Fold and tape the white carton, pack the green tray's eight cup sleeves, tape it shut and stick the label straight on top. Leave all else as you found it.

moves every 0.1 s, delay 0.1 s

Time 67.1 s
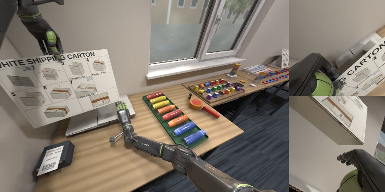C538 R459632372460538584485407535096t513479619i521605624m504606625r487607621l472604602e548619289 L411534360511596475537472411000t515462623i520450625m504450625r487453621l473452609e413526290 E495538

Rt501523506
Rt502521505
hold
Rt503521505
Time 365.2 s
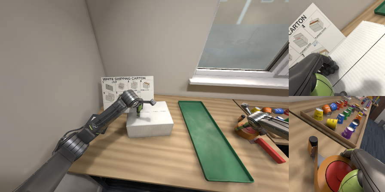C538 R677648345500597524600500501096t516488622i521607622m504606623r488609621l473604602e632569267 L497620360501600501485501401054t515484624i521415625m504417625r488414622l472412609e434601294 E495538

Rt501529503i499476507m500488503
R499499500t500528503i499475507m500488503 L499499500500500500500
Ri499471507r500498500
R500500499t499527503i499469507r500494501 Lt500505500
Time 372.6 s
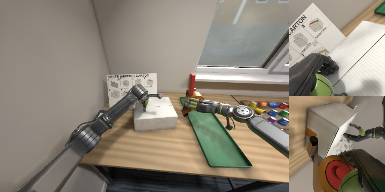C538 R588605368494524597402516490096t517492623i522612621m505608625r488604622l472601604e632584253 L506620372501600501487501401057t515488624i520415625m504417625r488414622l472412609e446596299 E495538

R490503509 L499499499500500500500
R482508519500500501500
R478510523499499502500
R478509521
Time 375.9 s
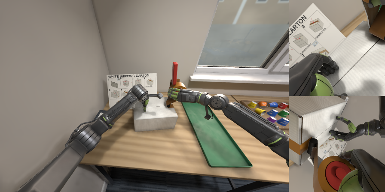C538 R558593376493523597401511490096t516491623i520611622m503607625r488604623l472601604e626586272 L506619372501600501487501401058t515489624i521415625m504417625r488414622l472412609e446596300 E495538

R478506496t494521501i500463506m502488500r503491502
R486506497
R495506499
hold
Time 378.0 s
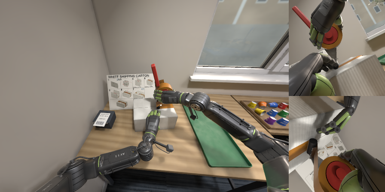C538 R534592372496523597405528490096t514491623i521611622m504608624r488604623l472601604e616593282 L528628348534560573495578438088t515504624i521402625m504401625r488401622l472401605e436621277 E495538

R439503492500501480500t498521501m502487501r502490502 L504513500505501498500
R439504492500501480500i498462506r501490502 L500507500
R439505492501500481500t502521502 L499506500r500502500
R441506492501499481500 L499505500m500503500r500504500
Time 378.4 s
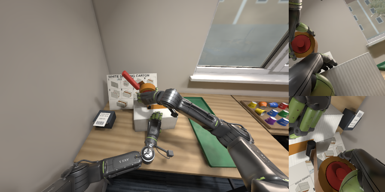C538 R509591369504521598417555492096t510491623i523610622m505608624r488605622l472601604e593595301 L530632349537552577497583445090t515504624i521401625m504399625r488398621l472401605e439624274 E495538

R444507492501500482500t504521502i497462506 Lm500505501
R450507492500500484500 Lr500506501
R458506492500499487500t506521502m500487501r500489502 L499504500i501502501m501506501r500507501
R475504494500499492500 Lm500507501r500507502
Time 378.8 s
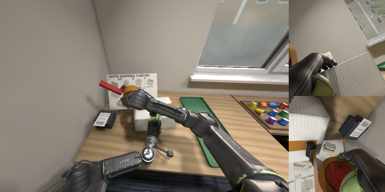C538 R487593367509517598435575493096t511491623i523610623m505608624r489605622l472601604e567589311 L531632349537552577497584445090t515504624i521401625m504398625r488398620l472401605e440624274 E495538

R491502497t507521502i496462506 Lr500508502
Lm500508501r500509502
Li500502500m500508501
R500501500 L500505500498500500500m500509501r500509501
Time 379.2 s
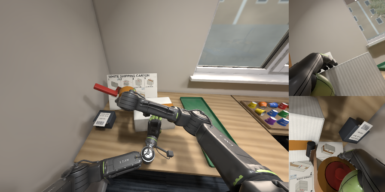C538 R482594366509515598439579493096t514490623i523610623m505607625r488604622l472601604e559587313 L531632349537552577497584446089t515504624i522401626m504399625r488398621l472401605e439624274 E495538

R488503502500500499500 L500509500i499502500r500510501
R474504505500500495500t506521502r501491502 L500513500m500509501
R472504506 L499513499m500510501r499511502
R478504506499500500500
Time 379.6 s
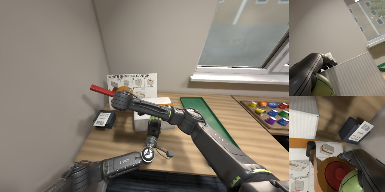C538 R474595368511515598444583494096t518490623i522610622m505607625r488603623l472601604e550585313 L531632349537550578497585447090t515504624i521400625m504398625r488397621l472401605e440624274 E495538

R488506505i497464506 Li500504501m500513501r499513502
R495507501t497521501r501494501 Lr500515502
R501509499t495521501i498462506 Lm500514500
R504509499 Li499505501m500515500r500516502
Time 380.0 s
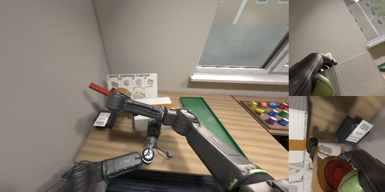C538 R470599369511516598444582493096t522492623i521611622m505607625r487602623l472601604e547586312 L531632349537550578497585447090t515504624i521400625m504398625r488397621l472401605e440624274 E495538

R510507501t493520501m501487501r502494501 Lm500516500r500517502
R515504501t492520501i499463506 Li499505501
R514505501t491520501 Lm499516501r499517502
R512510502t490520501i500462507r503493501 Li500505501m499516501r499518502
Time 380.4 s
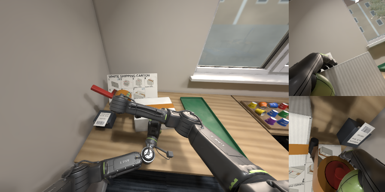C538 R473602368509516598442581492096t521492624i520611622m503608624r487603623l472601604e551589312 L531632349537550578497585447089t515504624i521401625m504399625r488398621l472401605e440624274 E495538

R510509503 Lm499517501
Rt490520501i501461507r504492502 Lr500519502
Ri501459507r504491502 Li499505501m500517500
Lm500517500
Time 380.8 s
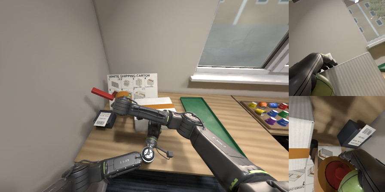C538 R474604369508516598441581492096t517492624i521612622m503608624r487605623l472601604e553590311 L532632349537550578496585448088t515504624i521402625m504400625r488400621l472401605e440624274 E495538

Rt491520501 Lm500517500r499519502
hold
R507506503 Lm499517500
R508514503 Li499503501m499517500r499519502
R508516503
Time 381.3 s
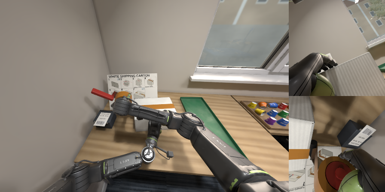C538 R474606369508516598441580492096t515492623i521611622m504608624r487605622l472601604e553591311 L532632349537550578496585448088t515504624i521403626m504401625r487400622l472401605e440624274 E495538

R507514503 Lm500518500
R501509502500502498500 Li500503500r500520501
R494503501500502499500
R492494500500501503500 Li500502500
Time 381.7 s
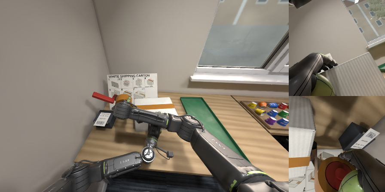C538 R473611369509516598441580493096t513491623i522610622m505608624r488605622l472601604e551593310 L531632349537550578496585448087t515504624i521403626m504401625r487401622l472401605e440624274 E495538

R493485499500500508500
R498474499499500512500t498521502i496462506r500490502 Li500501500
R504465500499501514500
R507456501499501514500
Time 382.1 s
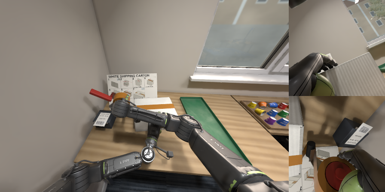C538 R471604369508518598430571492096t512491623i523610623m506608624r489605622l472601604e552592310 L531632349537549579496585448087t515504624i521403625m504401625r488401622l472401605e440624274 E495538

R507452501499500512500t499521502 Li500501500
R505452500499500509500
R503455500500500506500 Li499500500
R501470499t499521502
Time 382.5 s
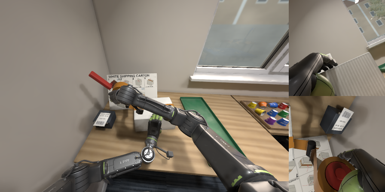C538 R472586369505521598421560491096t514491623i523610623m505608624r488604623l472601604e554587312 L531632349537549579496585448087t515504624i521403625m504401625r488401622l472401605e440624274 E495538

R501489499
hold
Li500500501
hold
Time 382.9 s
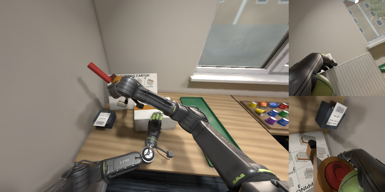C538 R473579369504521598419558491096t516490623i522610623m505607625r488604623l472601604e554584314 L531632349537549579496585448088t515504624i520402625m504401625r488401622l472401605e440624274 E495538

Li501500500r499520500
hold
R502499499 Lm499517500
R502499499500500501500
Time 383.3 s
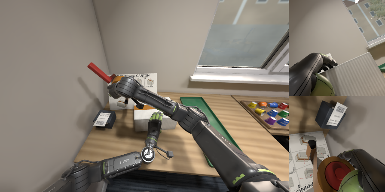C538 R473579369504521598419558491096t516490623i522610623m505607625r488604623l472601604e554584314 L531632349537550579496585448088t515504624i521402625m504401625r487401621l472401605e440624274 E495538

hold
R501498500 Lr500520501
hold
R507497499501503502500 L498511499
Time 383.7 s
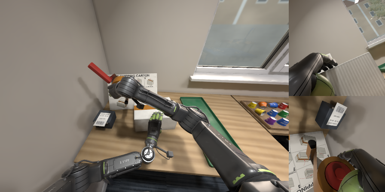C538 R473579369504521598419558491096t516490623i522610623m505607625r488604623l472601604e554584314 L531632349537550578496585448088t515504624i521402625m504401625r487401621l472401605e440624274 E495538

R521495496502508507500 L498506499
R534493493504513511500 L498500500
R542492492505516513500 L499495499r500518501
R546493492506517514500 L496493498497498501500t500489500i500511500m500502500r500504500l500509504
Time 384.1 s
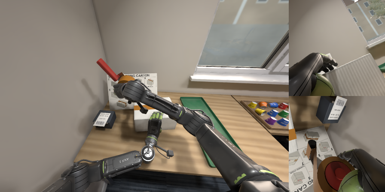C538 R486577366518518597411546508096t516490623i522610623m505607625r488604623l472601604e562589311 L531629349537552577496584446084t515504624i521402625m503409626r487409622l472401605e439623274 E495538

R548495492506519516500 L489493496498495503500t500488500i500512500m501495499r500496500l500510504
R549496493507520517500 L484493495499492504500t500489500i500511500r500493499l500511503e496500499
R550498493507520517500 L483491495500491504500t500489500i500511500m500494500r500494499l500512501
R551501494507520517500 L484490496499492504500t500489500i500512500l500512500
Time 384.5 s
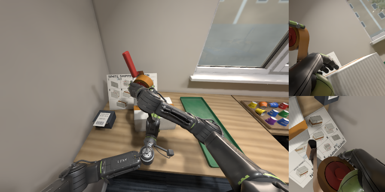C538 R509576363541517590410521537096t517490623i522610623m505607625r488603623l472601604e573598305 L525627347527554580496583445066t515491625i521416626m504404625r487404622l473415609e437624273 E495538

R551503495508521518500 L483491496499492504500t500490500i500510500m500499500l500505500
R550505496508521518500 L483491495499493505500t500498500l500504500
R550508496508521518500 L483491495499493505500t500498500
R549510496509520518500r502493501 L483490495498493504500t500498500
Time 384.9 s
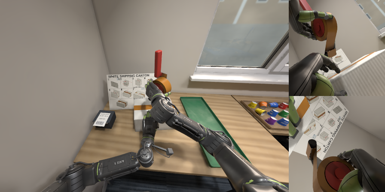C538 R529578362559521578421495561096t517490623i522610623m505607625r488603623l472601604e580605299 L518624346515557581497582443053t515483625i521426626m504403625r487403621l473422609e436624272 E495538

R548511496509520519500 L483490495497493503500l500501500e497498501
R547512497509521519500 L484490495496494503500t500501500i500501500r500501500l500495500
R546514497509521519500 L484489496496494503500t501493499i500505499m500503500r500502500l500496500
R545516497509521519500 L485488498495495503500t500499500i500501500m500504500r500504500l500502500
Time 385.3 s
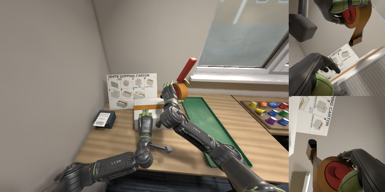C538 R554586360574533559453463580096t517490623i522610623m505607625r488603623l472601604e588615286 L510619344503562578499578438050t515481624i521428625m504404625r487404621l473420609e434624272 E495538

R544517497509521519500e507511481 L486488499494496503500t500499500i500499500m500512500r500513500l500504500
R543518498509520520500t494522501e506509483 L487487501493497502500m500512500r500513500
R542519498509520520500e502510485 L489487502492498501500m500512500r500512500
R541521497509521520500e498511486 L491487503492499501500m500512500r500511500
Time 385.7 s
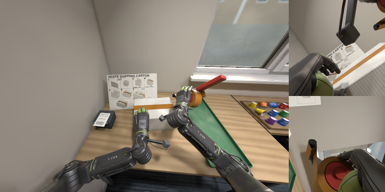C538 R574595359576550541494443582096t517490623i522610623m505607625r488603623l472601604e591620278 L504615344498570571500571429042t515479624i521427625m504417625r487418621l473424609e433622274 E495538

R540521497509521521500e496510488 L491486505492500501500t501491498i500505499m500501499
R539521497509520521500e495509490 L491487506492501500500t502477494i499512497m500502499
R537522496509520521500e493508492 L492488506493501499500t500499500i500501500m500501500
R536523496509521522500e491507494 L492488505494501500500t499510502i500494501m500506501
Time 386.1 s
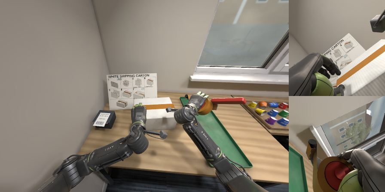C538 R591606357567569527538437568096t517490623i522610623m505607625r488603623l472601604e589624272 L501610347498579562499562421022t516465621i521435624m504422625r487426621l473424609e433619278 E495538

R535523496508521522500 L492487505494502500500
R534523495508520522500 L493488505495502500500
R533523495508520522500 L493489505495502499500t500502500
R531522495508520522500 L493490504495502499500
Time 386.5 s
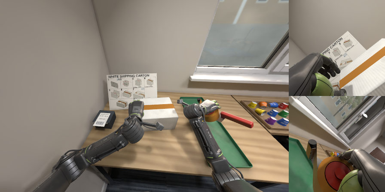C538 R607618355546587519576451543096t516491623i522610623m505607625r488603623l472601604e584627271 L498605349500584555497555416038t515480624i521427625m504427625r487426621l473424609e432615282 E495538

R528521495508519521500 L492490504496502500500
R526519494508518520500 L493490504497502500500
R524517494507517519500 L493491503497501499500
R520514494505515517500e498497508 L493491503497501499500
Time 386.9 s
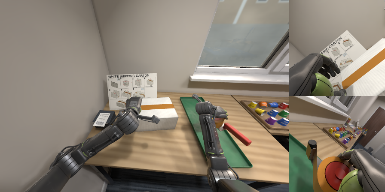C538 R618629354521596520596476514096t516491623i522610623m505607625r488604623l472601604e580627273 L495602351502587550495550413038t515480624i521427625m504427625r487426621l473424609e430612284 E495538

R517511495504513514500 L494491503497502500500
R515509496504512512500 L494492502497502500500
R511508496504510511500 L494493502498501500500
R507504496503507508500 L494494501499501500500
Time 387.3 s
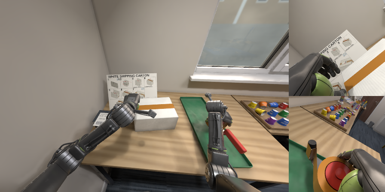C538 R624634352506597523600495496096t515491623i522610623m505607625r488604623l472601604e579626276 L493599352503589546493546412038t515480624i521427625m504427625r487426621l473424609e429610285 E495538

R503500497
hold
hold
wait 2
R498496498
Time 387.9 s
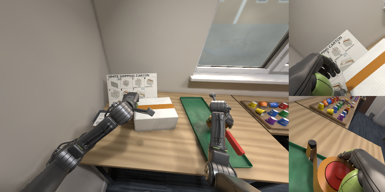C538 R626635352502597525600500492096t515491623i522610623m505607625r488604623l472601604e579625276 L492598352504589546492546411038t515480624i521427625m504427625r487426621l473424609e429609286 E495538

L499499499
hold
R499497499499500500500
hold
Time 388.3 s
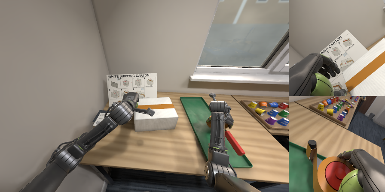C538 R625635352502597525600500492096t515491623i522610623m505607625r488604623l472601604e579625277 L492598353504589546492546411038t515480624i521427625m504427625r487426621l473424609e429609286 E495538

hold
R499492499e501495500 L499494499e499493501
R499484499e501487500 L499486499e499485501
R499477499e501480501 L499479499e500479501
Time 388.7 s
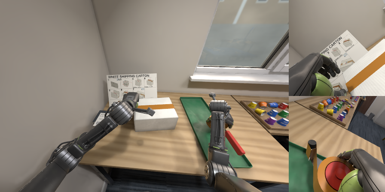C538 R625634352502597524600500492096t515491623i522610623m505607625r488604623l472601604e579625277 L492598353504589546492546411038t515480624i521427625m504427625r487426621l473424609e428609286 E495538

R499475499t497521502e500478501 L499476498e501478501
R499476499e500479501 L499478498e501479500
R499481498e500481500 L499483499e500482499
R499490498 L499492499
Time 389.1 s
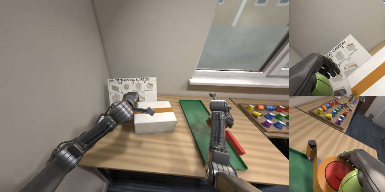C538 R625634352502597524600500492096t515490623i522610623m505607625r488604623l472601604e579625277 L492598352504589546492546411038t515480624i521427625m504427625r487426621l473424609e428609286 E495538

hold
hold
L499497498500500499500
hold
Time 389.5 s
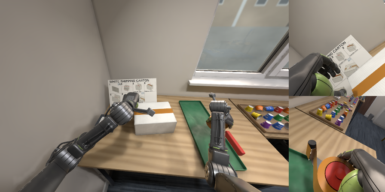C538 R625635351502597524600500492096t515490623i522610623m505607625r488604623l472601604e579625276 L492598352504589545492546411038t515480624i521427625m504427625r487426621l473424609e428609286 E495538

hold
Rt498522502 B499496501
L499499499 B499487502
B498476503
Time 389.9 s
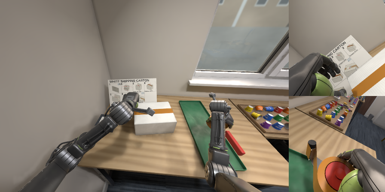C538 R626634352503597524600499492096t515490623i522610623m505607625r488604623l472601604e581625276 L493598352505589545493546411038t515480624i521427625m504427625r487426621l473424609e430609286 E495538

B497466504
B496458505
B496452506
B495447507
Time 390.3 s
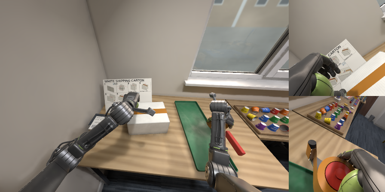C538 R626635351502597524600500492096t515490623i522610623m505607625r488604623l472601604e580625276 L493598352504589545492546411038t515480624i521427625m504427625r487426621l473424609e429609286 E495538

B495444507
R499497499 B495443507
B495443507
B495446507
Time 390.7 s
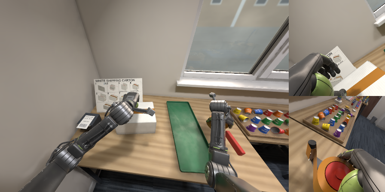C538 R626635352502597524600500492096t515490623i522610623m505607625r488604623l472601604e576625276 L493598352504589545493546411038t515480624i521427625m504427625r487426621l473424609e425609286 E495538

B496450507
B496455506
Rt499521502m500487502 B497463505
L497499498500500500500 B498472503
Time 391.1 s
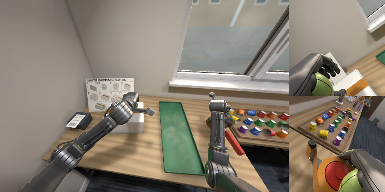C538 R624635352502597524600500492096t515490623i522610623m505607625r488604623l472601604e578625276 L492598352504589545493545411038t515480624i521427625m504427625r487426621l473424609e427609286 E495538

B498481502
B499491501
hold
L497499499
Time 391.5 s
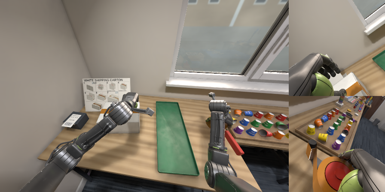C538 R624635352502597524600500492096t516490623i522610623m505607625r488603623l472601604e578625277 L491598352504589545492545411038t515480624i521427625m504427625r487426621l473424609e427609286 E495538

hold
hold
hold
hold
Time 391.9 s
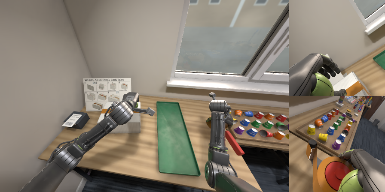C538 R626635352502597524600500492096t516490623i522610623m505607625r488603623l472601604e579625276 L493598352504589545492545411038t515480624i521427625m504427625r487426621l473424609e429609286 E495538

hold
hold
hold
R499507498 L481497498496500498500
